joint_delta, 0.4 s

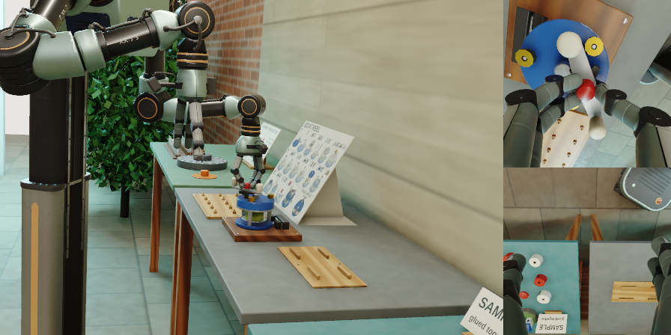R joints 0 54 125 59 -108 -91, 384 -371 349, 3 0 -100, -50 87 -1, 126, tips 0 -75 146, 12 74 147, -12 74 147. L joints -11 9 111 9 -100 48, 358 276 155, 0 0 -100, -71 -70 0, 11, tips 0 15 145, 12 -13 146, -12 -13 147. Torso joints 931. Base. Camera 739 -1454 519, -21 96 -18, 97 22 7

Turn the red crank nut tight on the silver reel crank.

Rt500500500i500500500m500500500 L500501500500500279499t500501500i500499500m500499500
